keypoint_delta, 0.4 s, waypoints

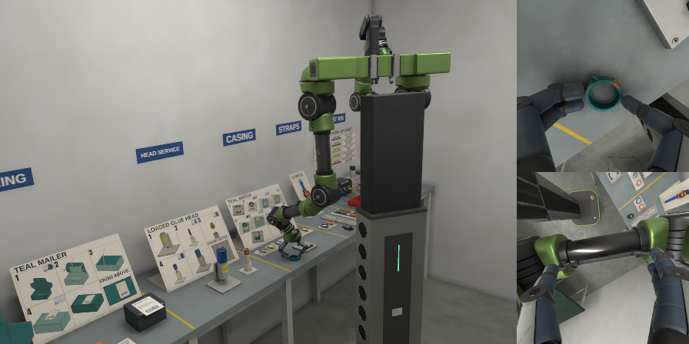R 595 21 1872, 0 100 0, -24 0 97, 126, tips 0 -75 146, 12 74 147, -12 74 147. L 127 862 1767, 3 100 0, 100 -3 -8, 47, tips 0 33 130, 12 -31 130, -12 -31 131. Base. Camera 1673, -1 23 97, 100 6 0

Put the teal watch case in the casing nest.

R500500500 L501501499492500500509500499t500496500i500505501m500505500 B500500500
